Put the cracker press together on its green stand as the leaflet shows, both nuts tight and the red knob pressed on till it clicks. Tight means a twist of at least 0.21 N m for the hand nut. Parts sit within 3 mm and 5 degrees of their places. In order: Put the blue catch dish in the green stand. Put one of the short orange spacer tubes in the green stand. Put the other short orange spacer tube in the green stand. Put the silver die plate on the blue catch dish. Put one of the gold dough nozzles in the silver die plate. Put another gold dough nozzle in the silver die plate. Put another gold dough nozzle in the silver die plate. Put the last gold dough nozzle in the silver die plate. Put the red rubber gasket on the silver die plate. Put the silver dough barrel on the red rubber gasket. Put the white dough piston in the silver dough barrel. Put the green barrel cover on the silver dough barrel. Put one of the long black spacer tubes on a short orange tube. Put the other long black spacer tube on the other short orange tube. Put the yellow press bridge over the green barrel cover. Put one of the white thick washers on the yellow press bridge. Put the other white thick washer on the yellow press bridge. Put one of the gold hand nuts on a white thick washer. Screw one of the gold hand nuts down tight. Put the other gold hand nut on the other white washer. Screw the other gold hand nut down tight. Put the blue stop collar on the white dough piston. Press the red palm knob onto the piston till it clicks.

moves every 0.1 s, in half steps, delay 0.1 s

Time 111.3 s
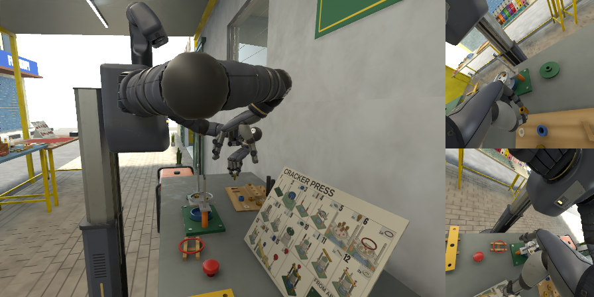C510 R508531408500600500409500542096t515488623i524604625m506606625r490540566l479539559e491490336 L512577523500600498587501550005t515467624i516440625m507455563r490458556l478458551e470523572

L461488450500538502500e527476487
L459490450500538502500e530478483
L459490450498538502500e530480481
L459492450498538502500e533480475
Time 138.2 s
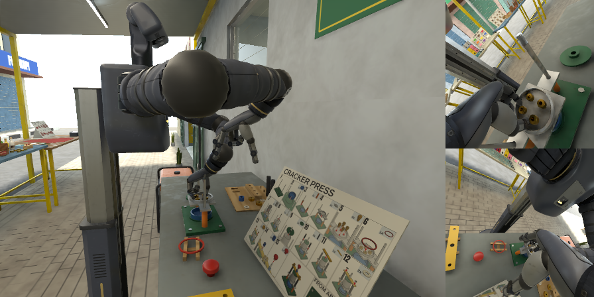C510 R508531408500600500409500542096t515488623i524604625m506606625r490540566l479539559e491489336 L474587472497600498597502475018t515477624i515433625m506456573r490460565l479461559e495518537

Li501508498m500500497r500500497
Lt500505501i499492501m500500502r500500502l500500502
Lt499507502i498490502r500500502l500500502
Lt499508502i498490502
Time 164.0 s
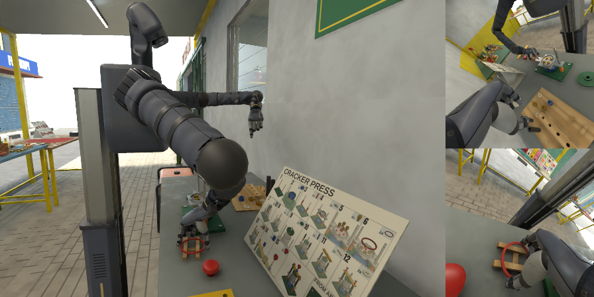C510 R476607423500600500402500518055t515499625i516595627m506543572r490540564l479539558e500522353 L535531546500600500514500599016t515475624i515431625m506456574r490460566l479461559e466486584

Rm500500497r500500497l501501498
Ri500495501m500500497l500500498
Ri500494501m500500497r500500497l500500498
hold
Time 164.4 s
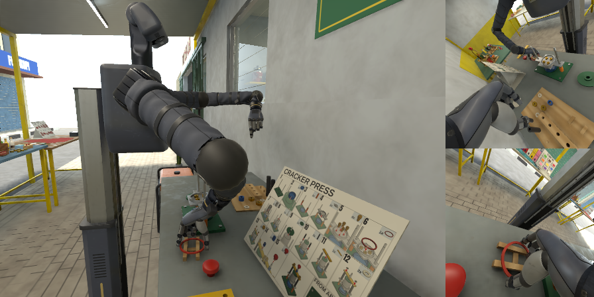C510 R476607423500600500402500518055t515500625i515596627m506543569r490540561l479540555e500522353 L535531546500600500514500599016t515475624i515431625m506456574r490460566l479461559e466486584

R498496500m500500497r500501497l500501498
R500492500
R500488500t500506500m500500497l500501498
R500486500m500501498r499501499
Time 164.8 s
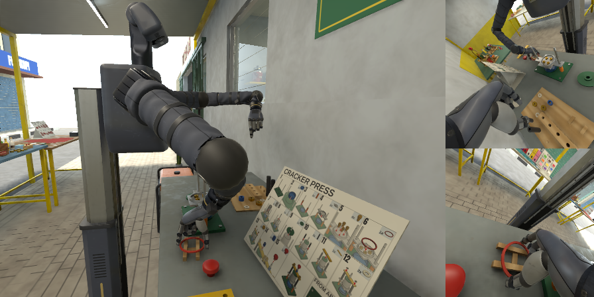C510 R476606423500600500402500518054t515500625i515596627m506543565r490541558l479540552e500522353 L535531546500600500514500599016t515475624i515431625m506456574r490460566l479461559e466486584

R500482500
R500480500
R500488500t500507501i500493501m500501499r500501499l500501499
hold
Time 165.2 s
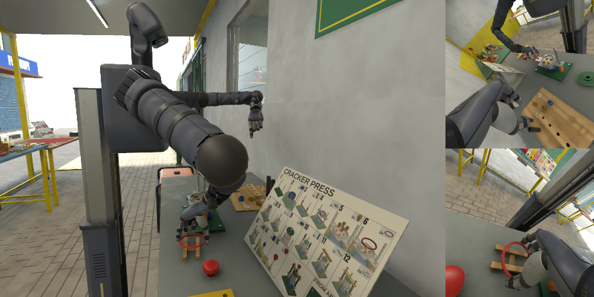C510 R476602423500600501402500518055t515500625i515596627m506544563r490542557l478541551e500520351 L535531546500600500514500599016t515475624i515431625m506456574r490460566l479461559e466486584

hold
hold
R494486503500498500500
R487470511500494500500
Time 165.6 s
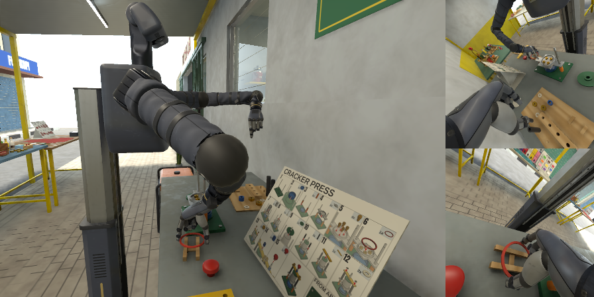C510 R476602423500600500402500518055t515500625i515595627m506545563r490542556l478542551e500520351 L535531546500600500514500599016t515475624i515431625m506456574r490460566l479461559e466486584

R474460521500490500500
R458456536500486500500
R447454551500480500500 L500500502
R441454564500472500500e551526590
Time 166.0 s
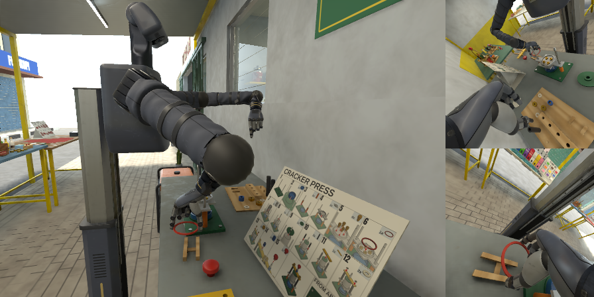C510 R468593429500600501400500509055t515500625i515595627m506545563r490542556l478542551e503520355 L535530546500600500514500599016t515475624i515431625m506456574r490460566l479461559e466486584

R446456575500468500500e557528616
R456460580500466500500
R474464582500466500500
R492470582500464500500
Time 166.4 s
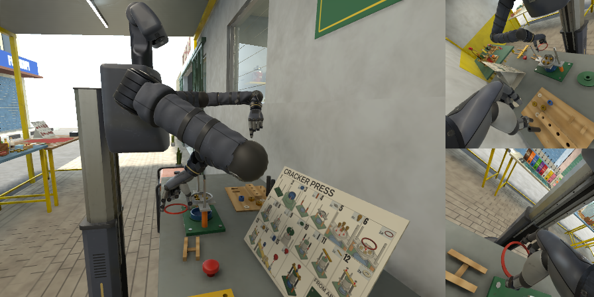C510 R458584445500600501401500484055t515500625i515595627m506545563r490542556l478542551e514526379 L535531546500600500514500599016t515475624i515431625m506456574r490460566l479461559e466486584

R512474582502464500500
R530480579502464500500
R551486577502466500500
R565494573500468500500
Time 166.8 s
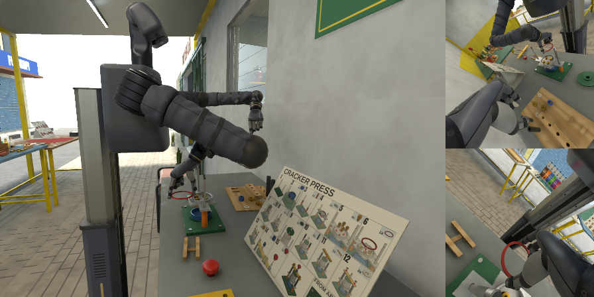C510 R462579463500600502410501457055t515500625i515595627m506545563r490542556l478542551e519526405 L535531546500600500514500599016t515475624i515431625m506456574r490460566l479461559e466486584

R568504563500472498500
R561514548502476498500
R543522530502484498500
R523524514
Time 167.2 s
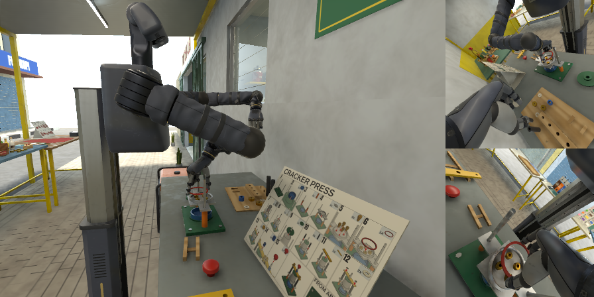C510 R475580476500600502420501440055t515500625i515595627m506545563r490542556l478542551e519522420 L535531546500600500514500599016t515475624i515431625m506456574r490460566l479461559e466486584

R508516503500498500500
hold
R500500500
R500500500500500498500
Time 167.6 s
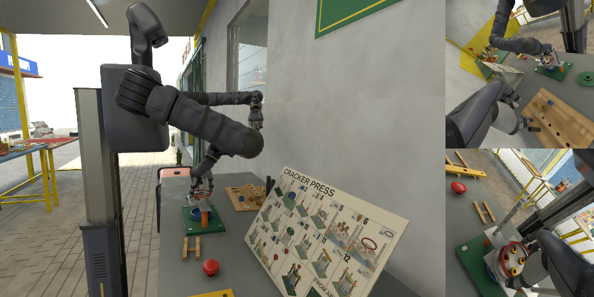C510 R477583477499600502421501439055t515500625i515595627m506545563r490542556l478542551e519523422 L535531546500600500514500599016t515475624i515431625m506456574r490460566l479461559e466486584

hold
hold
hold
R500500500502500500500
R500504498504500502500
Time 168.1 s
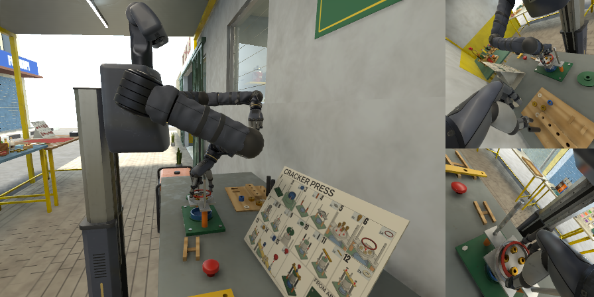C510 R477583477500600502421501439055t515500625i515595627m506545563r490542556l478542551e519522422 L535531546500600500514500599016t515475624i515431625m506456574r490460566l479461559e466486584

R500506498
R500508500t500506500i500495501r500501500
R500506500t500502500i500498500r500501500
R500504500t500499500i500501500r500499500
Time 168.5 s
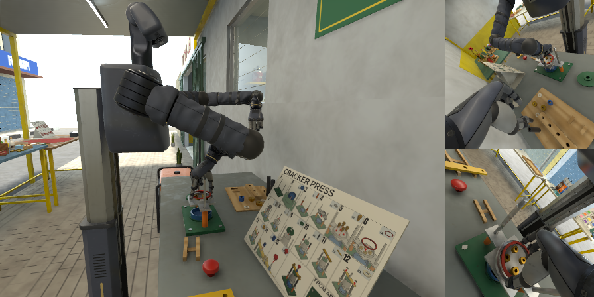C510 R477584477499600504421501439055t515500625i515595627m506545563r490543556l478542551e519523421 L535531546500600500514500599016t515475624i515431625m506456574r490460566l479461559e466486584

Rt500498500i500502500r500499500
Rt500497501i500502500
Rt500498500
Rt500499500
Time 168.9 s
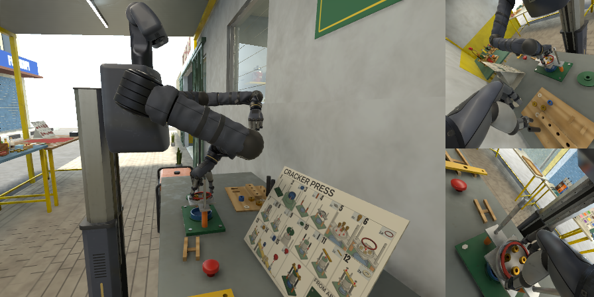C510 R477585477499600503421501439060t515496625i515597626m506545563r490542556l478542550e519523421 L535531546500600500514500599016t515475624i515431625m506456574r490460566l479461559e466486584

Ri500502500
hold
R498498500
R498486498i500503499
R500468498
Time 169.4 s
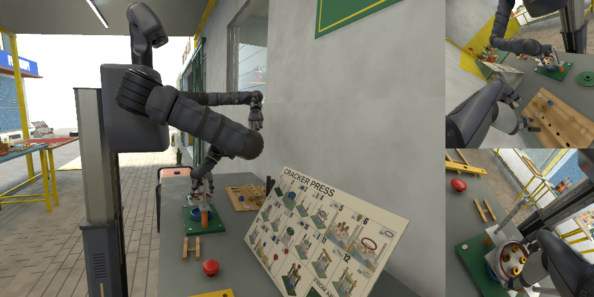C510 R477584477499600503421501439060t515496625i515597626m506545563r490542556l478542550e518523421 L535531546500600500514500599016t515475624i515431625m506456574r490460566l479461559e466486584

R504448498t500498500m500499503r500499502l500499501
R506434497500498500500t500497500i500503499m500499506r500497503l500499503
R511428495500496500500r500499506l501498506
R515428493498494500500t500498500i500504499m500500506
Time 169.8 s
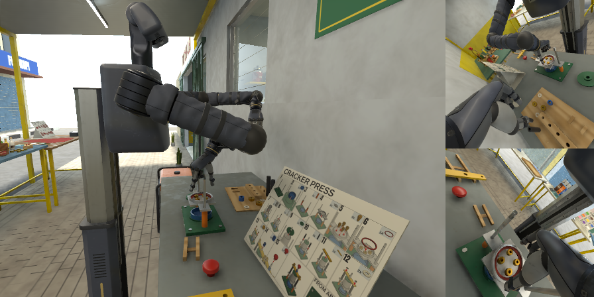C510 R478574477499600504421502438061t515494625i515597626m506544565r490541558l478541552e521518420 L535531546500600500514500599016t515475624i515431625m506456574r490460566l479461559e466486584

R521430490498492500500m500500506r500500504l500500502e517450496
R525432488500490500500l500500502e519434494
R534434485500488500500r500500502e517428494
R542434482498486500500i500501500m500500501r500500502e515420487
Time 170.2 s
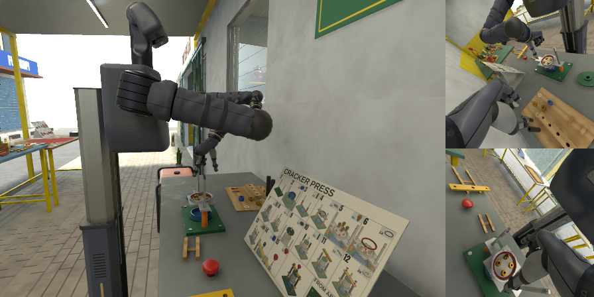C510 R482558475499600504425502434065t515493624i515600626m506544573r490540563l478540556e525507419 L535531546500600500514500599016t515475624i515431625m506456574r490460566l479461559e466486584

R553430475498482500500r500500502l500500502e512412483
R565428470498478500500r500500502e506396477 Le500496500
R574436465498474500500e501390472
R580444464498472500500t500496499i500505498e490390475
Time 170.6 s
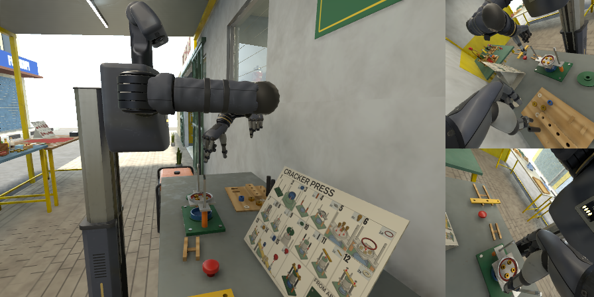C510 R492545471499600503433502426065t515492624i515600626m506544574r490540565l478539558e527487415 L535531546500600500514500599016t515475624i515431625m506456574r490460566l479461559e466485584

R586454462498470500500t500495499i500506498e486406475
R590462461498470500500e484428474
R593470459500468500500e482432478
R593478457500468498500e478432482
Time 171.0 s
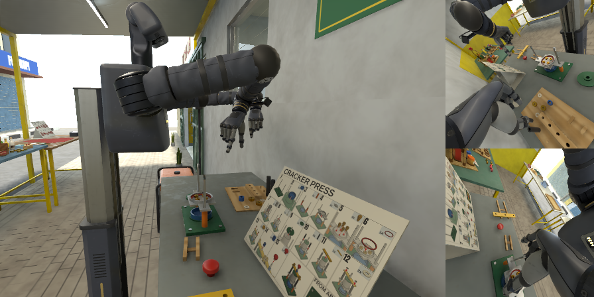C510 R511533463498600502451501413069t515489623i515602625m506544574r490540566l478540559e525466409 L535530546500600500514500599016t515475624i515431625m506456574r490460566l479461559e466485584

R595486457498466498500m500500501e477438492
R597492457498466498500e483460492
R597500457498466498500e495488485
R597508457498466498500e504508480
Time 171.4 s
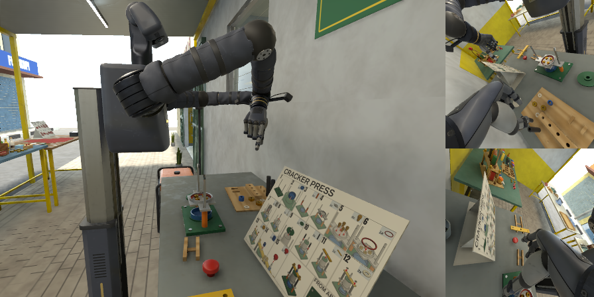C510 R534528452498600502477501403072t515488623i515605624m506544574r490540566l478540559e520454406 L535531546500600500514500599016t515475624i515431625m506456574r490460566l479461559e466485584

R597518455498466498500e506516480
R595526457500466498500
R593534459500468498500
R590540461498468498500
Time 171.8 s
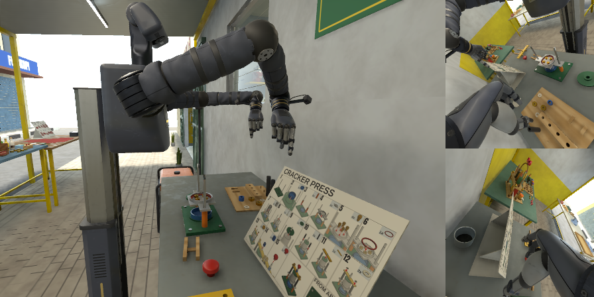C510 R555531443498600501502501400072t515488623i515605624m506544575r490540566l478540559e521457402 L535531546500600500514500599016t515475624i515431625m506456574r490460566l479461559e466485584

R586548462498468496500
R584556462500470496500
R580566466500472498500
R574572467500474498500e515558491
